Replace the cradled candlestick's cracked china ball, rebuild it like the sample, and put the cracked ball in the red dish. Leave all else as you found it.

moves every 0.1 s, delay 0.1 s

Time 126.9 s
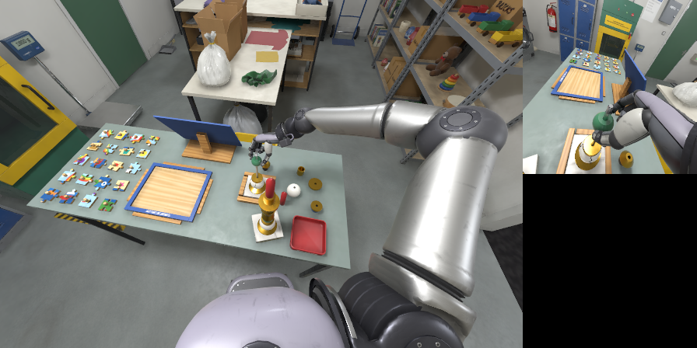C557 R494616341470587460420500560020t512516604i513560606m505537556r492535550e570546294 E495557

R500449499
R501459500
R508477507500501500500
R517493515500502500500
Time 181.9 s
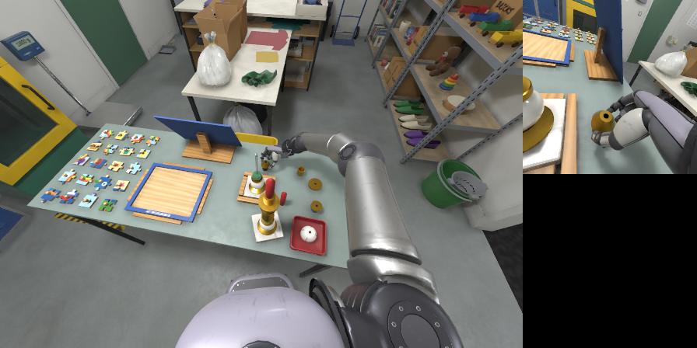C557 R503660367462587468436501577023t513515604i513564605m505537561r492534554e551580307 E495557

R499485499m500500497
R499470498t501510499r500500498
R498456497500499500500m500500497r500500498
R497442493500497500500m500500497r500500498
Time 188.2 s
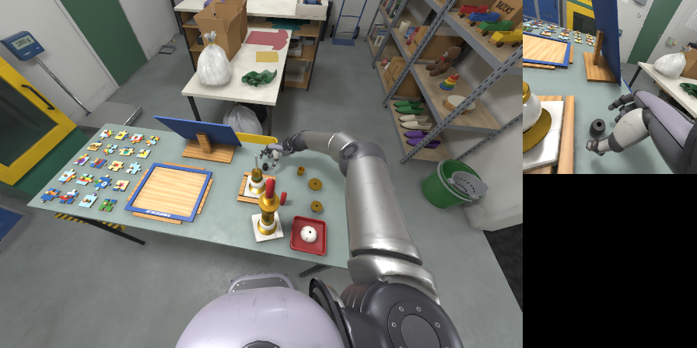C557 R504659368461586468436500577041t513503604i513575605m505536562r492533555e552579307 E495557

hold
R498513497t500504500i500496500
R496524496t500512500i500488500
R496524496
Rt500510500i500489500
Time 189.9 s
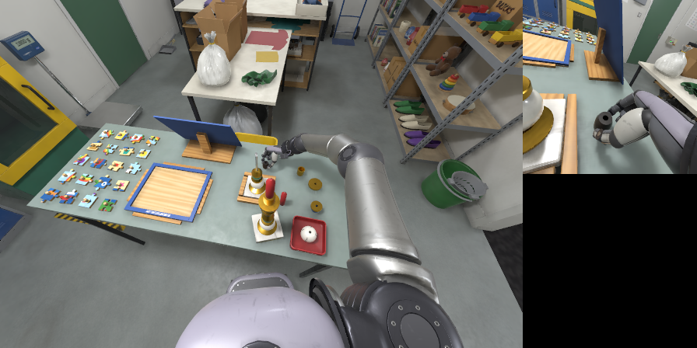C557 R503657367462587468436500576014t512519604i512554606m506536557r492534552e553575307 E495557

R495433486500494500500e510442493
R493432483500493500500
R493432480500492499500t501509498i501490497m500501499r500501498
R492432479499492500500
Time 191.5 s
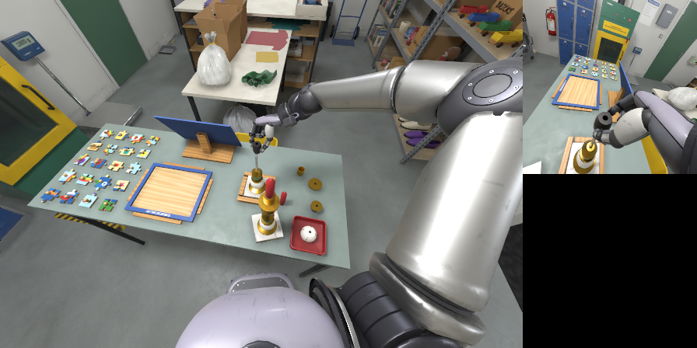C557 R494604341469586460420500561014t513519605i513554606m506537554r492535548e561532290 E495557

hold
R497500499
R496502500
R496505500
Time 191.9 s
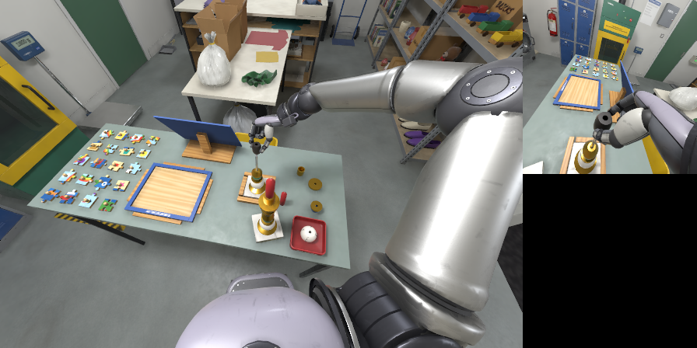C557 R494604341470586460420500560014t513519605i513554606m506537554r492535548e561532291 E495557

R497508500
R499513499
R499520499
R499532499
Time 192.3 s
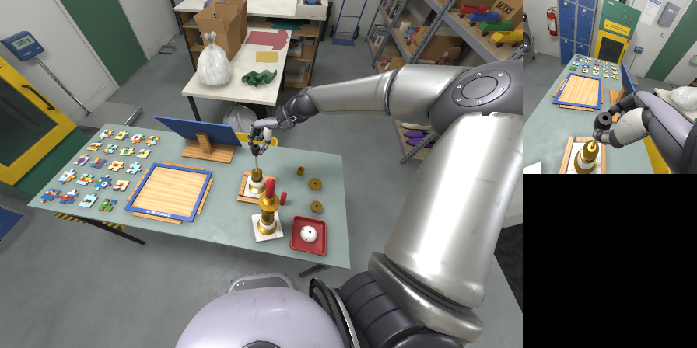C557 R494608341470586460420500560014t513519605i513554606m506537554r492535548e561534292 E495557

R499543499
R499549499t502509499
R499548499
R499538499
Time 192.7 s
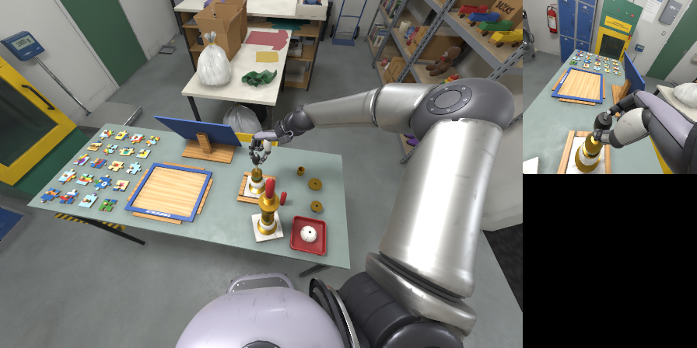C557 R493622341470586459420500560015t513518605i513553606m506537554r492535548e561542297 E495557

R499527499
R499515499
R499507498
hold
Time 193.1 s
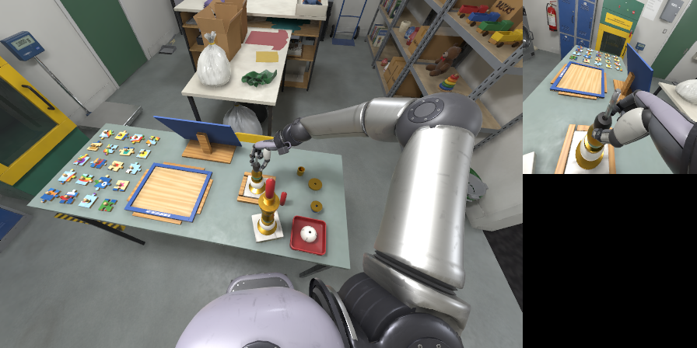C557 R494629341470586460420500560015t514518605i513553606m506537554r492535548e561547299 E495557

hold
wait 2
R499500499501499500500t500507498i501494498
R499500499501498500500t500502500i500498500
R499499499500497500500t500499500i500501500
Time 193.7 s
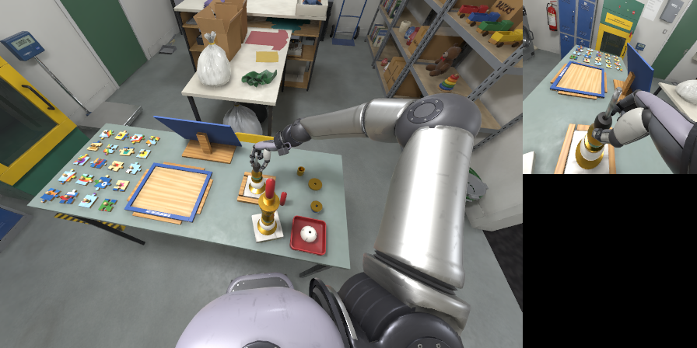C557 R494629341470586460420500560015t514518605i513554606m506537554r492535548e561547299 E495557

R499499499500497500500t500498500i500502500
R498499499500497500500t500497500i500503500
R499499500t500495500i500504500
R503496505t500490499i500513499m500499503r500499503
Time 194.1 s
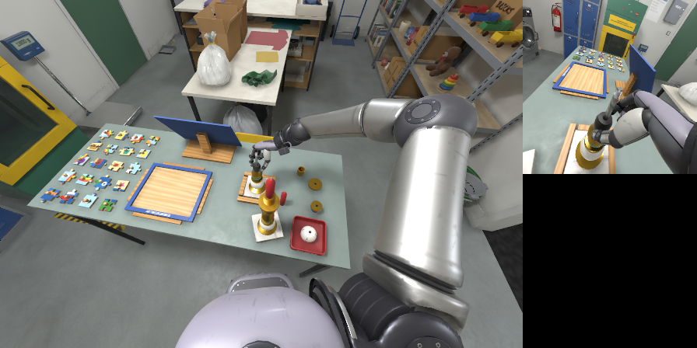C557 R494629341471586459418500557020t513515605i513557606m506537554r492535548e561548300 E495557

R508493510500501500500t499483499i500520499m500499504r500499505
R517489517500503499500t499480499i500524499m500499506
R526488521500506499500t499487500m500500505r500499505
R535495511500509500500t500494500
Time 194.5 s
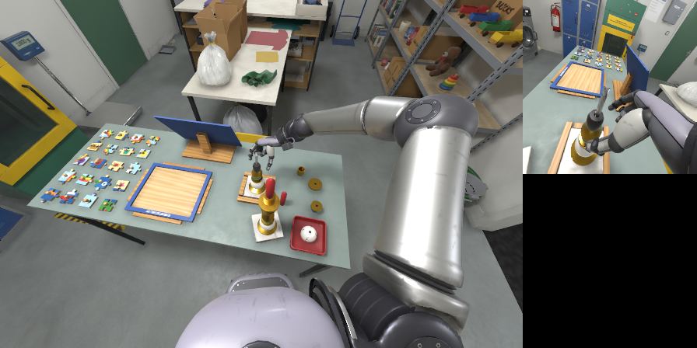C557 R498627346470587460419500559051t512495604i512582605m506536560r492534553e562547299 E495557

R544507496500511500500i500502500
R550518481500513500500
R555525472500515500500m499500501
R557528467500515499500e548506467
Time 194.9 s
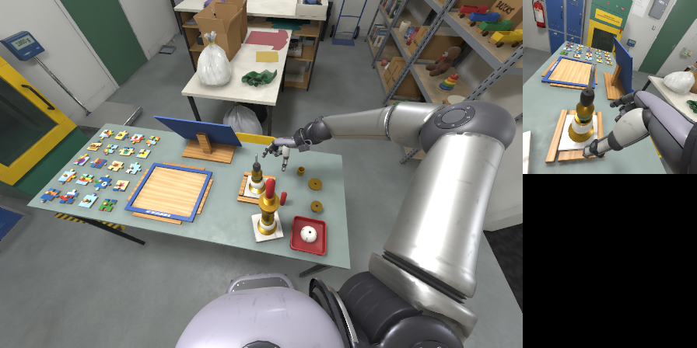C557 R513631343465586464428500570053t513495604i512584605m506536562r492534555e574548293 E495557

R557530465500516499500m500500501e547509464
R557530464500516499500e545512461
R557530464500516500500
R557530464500515500500
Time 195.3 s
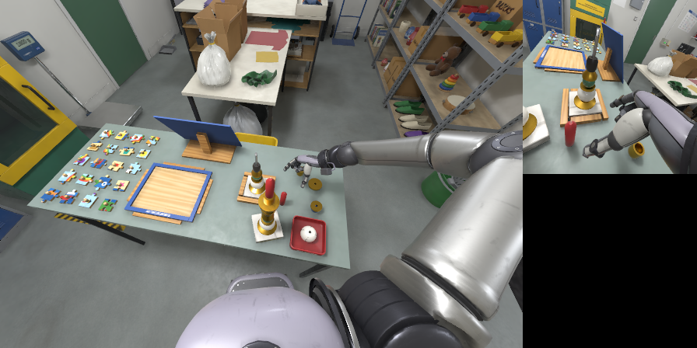C557 R532640333459587471442500581053t513495604i512584605m505536563r492534555e589551281 E495557

R556531465500515500500
R550534466500514500500
R542536469500513499500
R526533476499509499500
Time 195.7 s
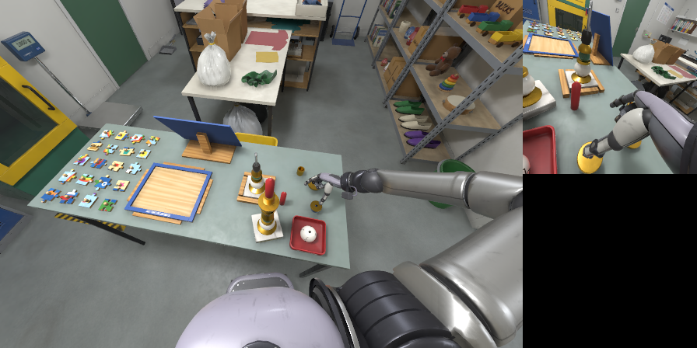C557 R549651322455587478456499590053t513495604i512584605m506536563r492534555e600559266 E495557

R512527484
R503517492
R500509496500501500500
R500503499
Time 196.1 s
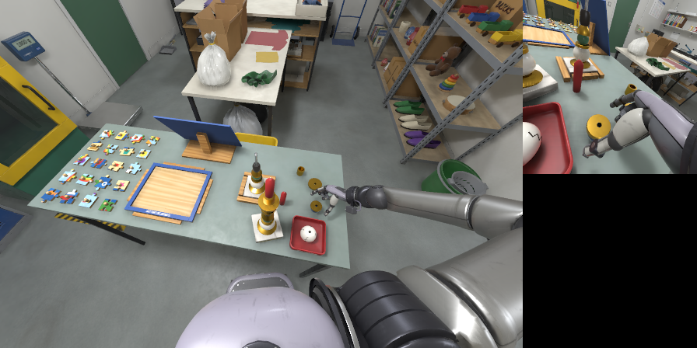C557 R552658318455587480460500592053t513495604i512584605m506536563r492534555e602565263 E495557

hold
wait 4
R498499500
hold
hold
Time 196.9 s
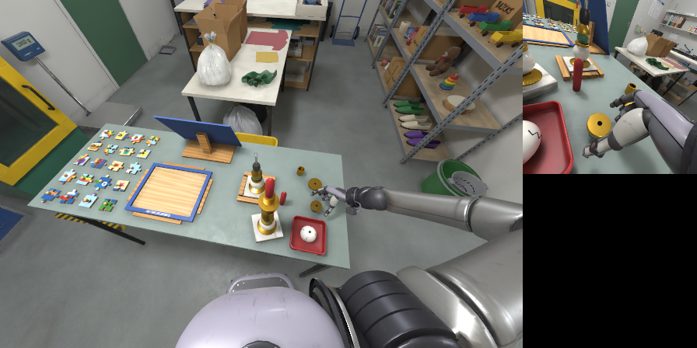C557 R552658318454587480460500592053t513495604i512584605m506536563r492534555e602565262 E495557

hold
R499500500
hold
hold
hold
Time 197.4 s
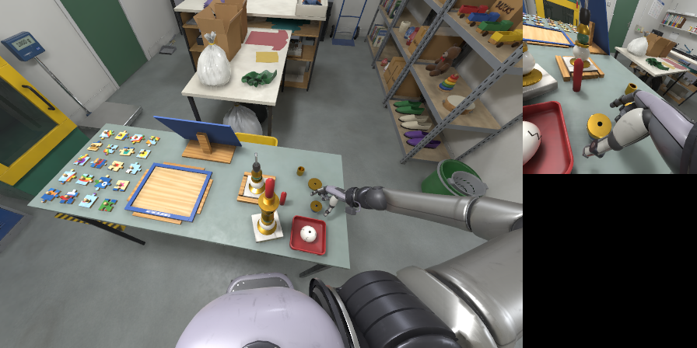C557 R552658318454587480460500592053t513495604i512584605m506536563r492534555e602565262 E495557

R497507499t500508500i500491500
R496513499t500512500i500488500
R496513499t500511500i500489500
Rt500510500i500489500
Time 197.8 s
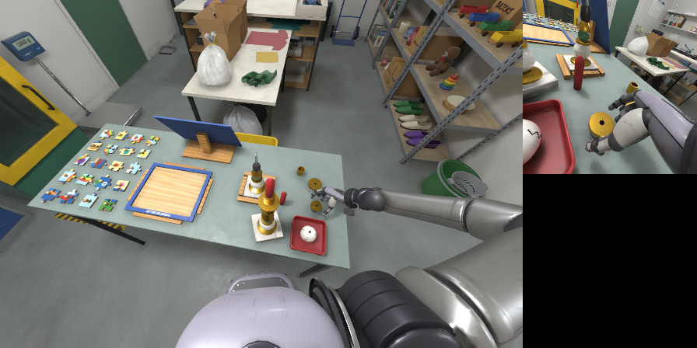C557 R551661318454587480460500592037t513505605i513573605m506536563r492534555e602568263 E495557

Rt500511500i500488500
Rt500511500i500489500
Rt500509500i500495500
Rt500500499m500500499
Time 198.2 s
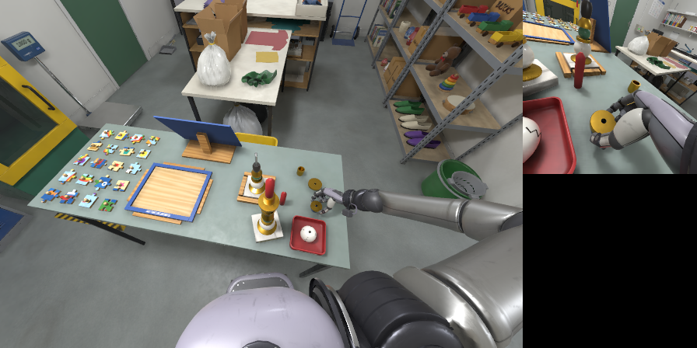C557 R551662318454587480460500592025t512512605i512565606m506536563r492534555e602569263 E495557

Rt500504499i501492498m500500497r500501498
R499499499t500505499i501490498r500500497
R499494499t501509499i501489498m500500497
R498485500t501511499i501491499m500500497r500500498
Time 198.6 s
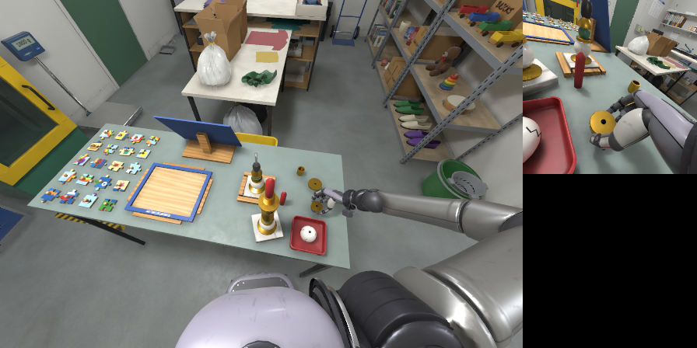C557 R551662318454587480460500592026t512511604i512562605m506537560r492534553e602568263 E495557

R497470502500499500500r500500498
R495455504500498500500m500500497r500500498
R490442508500496499500t501510499r500500498
R484435513500494499500
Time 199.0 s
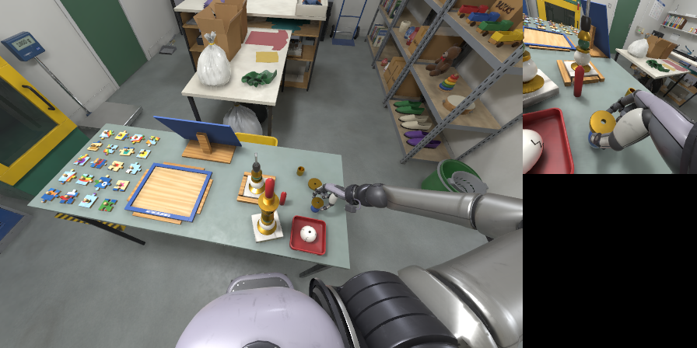C557 R549650319455587480458500591025t513512605i512563605m506537556r492534550e601558262 E495557

R477433519500491500500t501509499m500500498r500500498
R471434523500489500500e471450517
R466436525500487500500
R461439525500485500500m500501498r500501499
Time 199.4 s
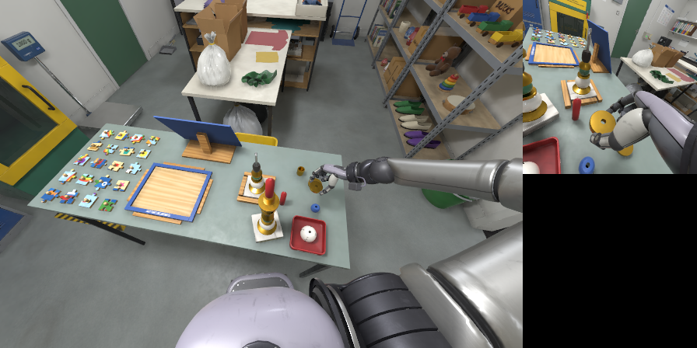C557 R542629326458587475449500586025t513512605i512563605m506537555r492534548e593542267 E495557

R455442522500484500500
R449447519499482500500
R446454515499482500500
R446462512500482501500r499501499
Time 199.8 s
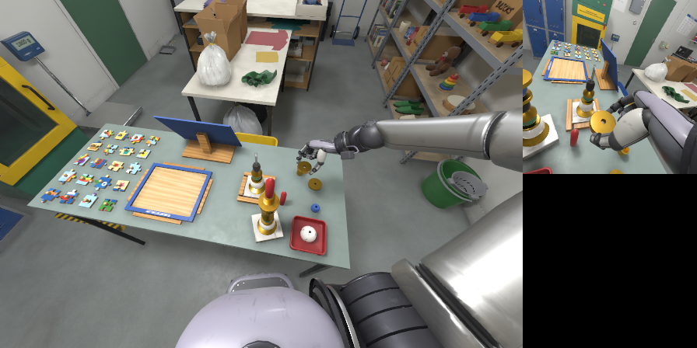C557 R528612332464587467434501575026t513512605i512563605m506538553r492535548e581532274 E495557

R454473507500486501500
R464482504500489501500
R465488504500491500500
R460491507500492500500
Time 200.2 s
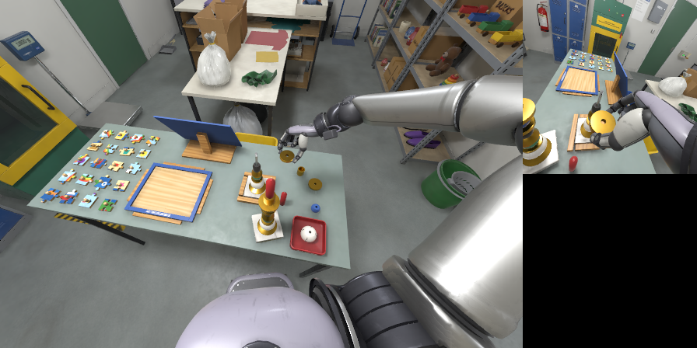C557 R515605335468587462424500565026t513512605i512563605m506538553r491536547e573529280 E495557

R450497512
R444502516500496500500
R451507516
R464509512
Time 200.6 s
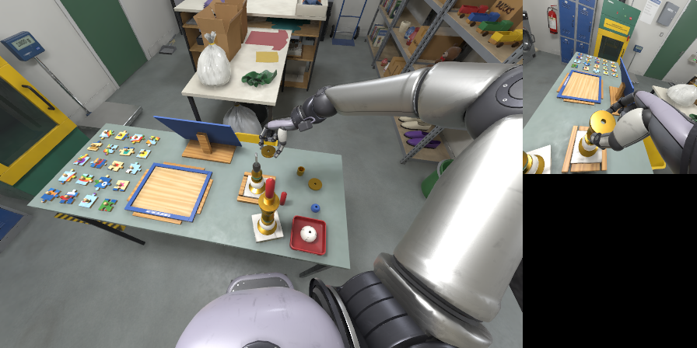C557 R499605339471587460420501560026t513512605i512563605m506538553r491536547e563531288 E495557

R479508506
R490504502501501501500
hold
hold
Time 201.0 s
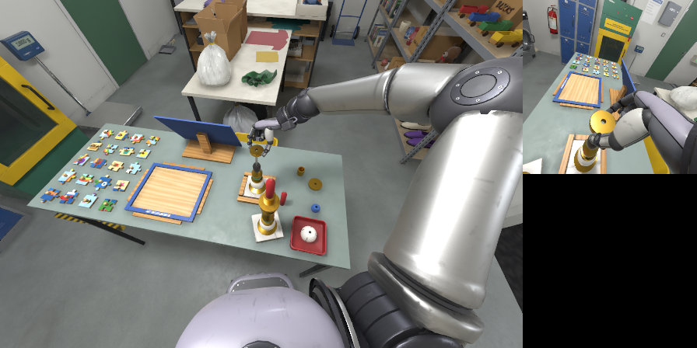C557 R494607341470587460420500560026t513512605i512563605m506538553r491536547e560532291 E495557

hold
R499500500
R498501500500500501500
R498505500
R499508499
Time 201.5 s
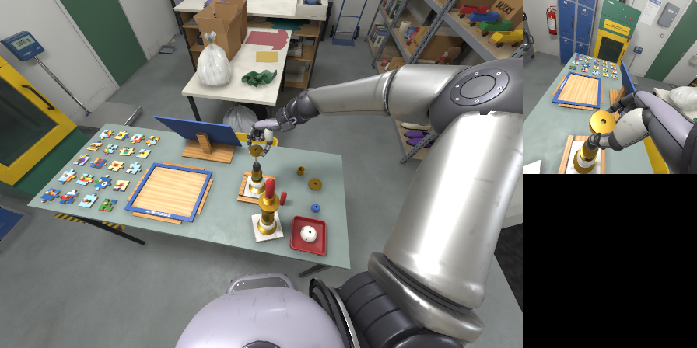C557 R494607341469587460420499560026t513512605i512563605m506538553r491536547e560533292 E495557

R499514499
R499521499
R499530499
R499537499
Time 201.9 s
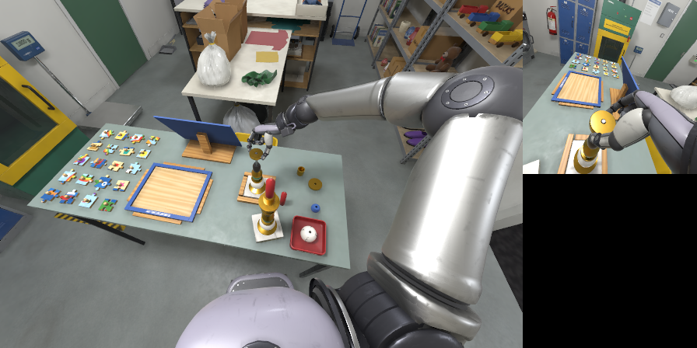C557 R494614341469586460420499560026t513512605i512563605m506538553r491536547e561537294 E495557

R499534499
R499526499
R499515499
hold
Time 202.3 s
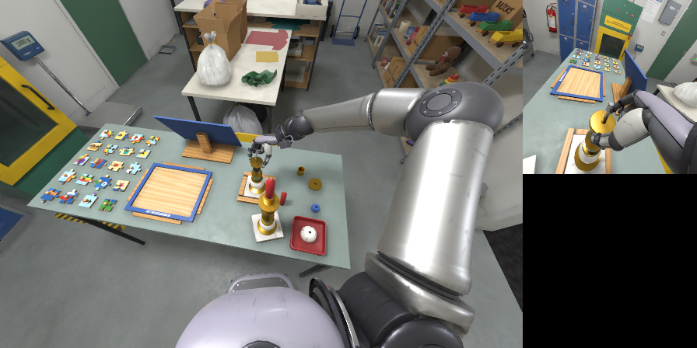C557 R494623341469586460420499560026t513512605i512563605m506538553r491536547e561543297 E495557

hold
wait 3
R499499499500499499500t500505499i501495499
R499499499500498499500t499500500i499500500
R499499499500497500500t500498500i500502500
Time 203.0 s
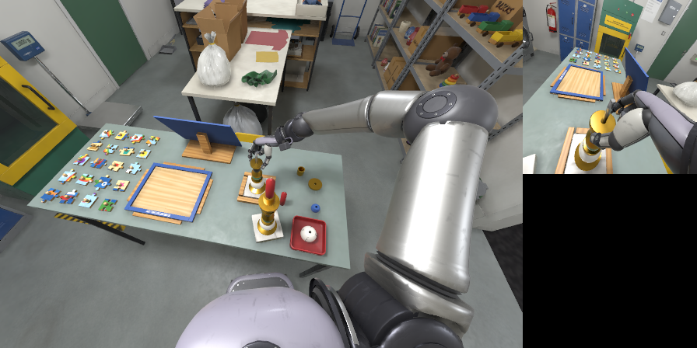C557 R494624341470587460420500560026t513511604i513563605m506538553r491536547e561543298 E495557

R499499499500497500500t500497500i500503500
R499499499500497500500t500496500i500504500
R500499500500497500500t500493500i500509500m500499502r500499502e494499502
R503496505t500489500i500514500m500500505r500499504e495499501
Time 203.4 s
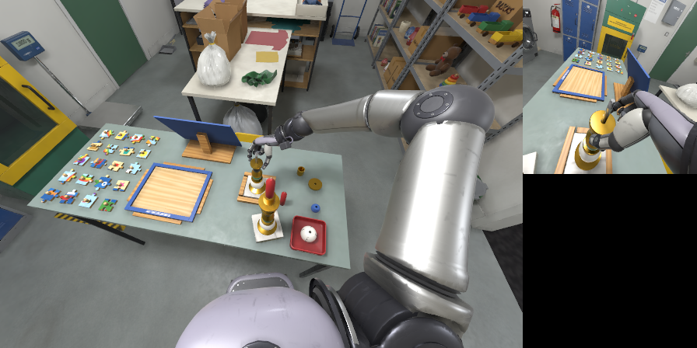C557 R494624341471586459418500557032t513508604i512567606m506538553r491536547e560543298 E495557

R508493511500501500500t500492500m500500505r501498506
R517489518500504500500m500500505r501499505
R527489520500506500500m500500505r500499504
R537499510500509500500m500499504r500500503
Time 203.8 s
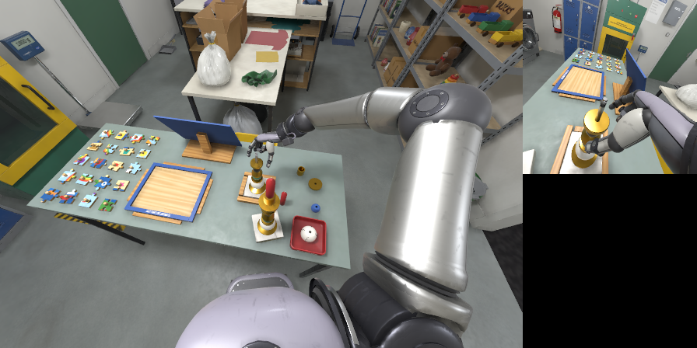C557 R497621345470586459419500558047t513499605i512580606m506537559r492534553e560543298 E495557

R545513495500511500500
R550525480500514499500
R554532471500515499500
R556536467500515500500
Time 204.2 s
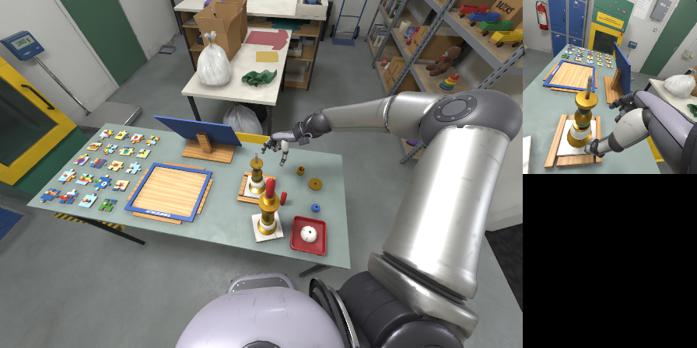C557 R512625344466586463427500568047t513499604i512580605m506536562r492534555e572544292 E495557

R556538465500515500500
R556538465500515500500
R556538465500516499500
R556538465500516499500
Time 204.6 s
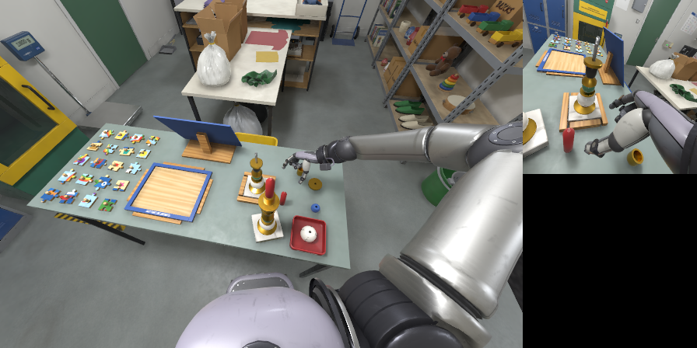C557 R530637334460586470440499580047t513499604i512580605m506536562r492534555e588550281 E495557

R555539465500515499500
R550541466499514500500
R543542468499513500500
R528538476
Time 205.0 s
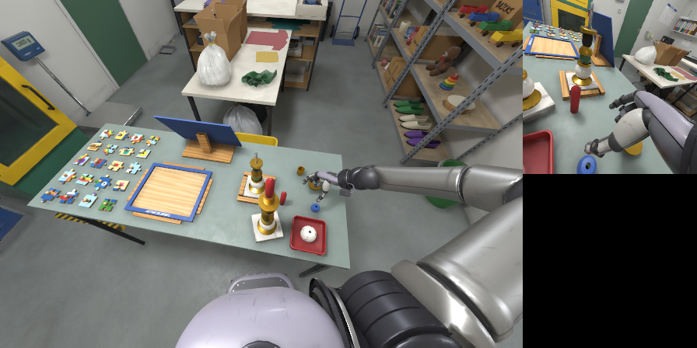C557 R547650324455587477454500589047t513499604i512580605m506536562r492534555e599560267 E495557

R513530484500506499500
R504519492
hold
hold
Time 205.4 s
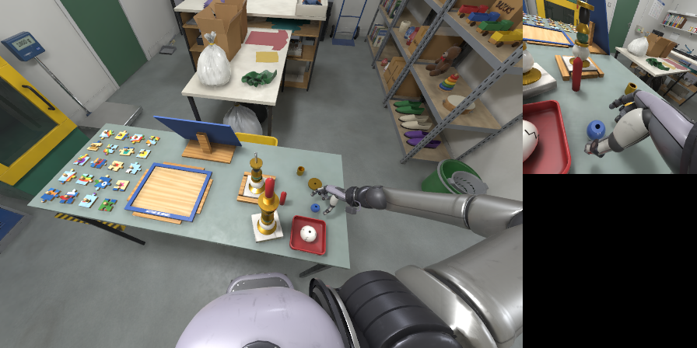C557 R552660319454587480460500592047t513499604i512580605m506536562r492534555e602566263 E495557

R499501499500500500500
R499500499
hold
R499501500t500504500i500497500
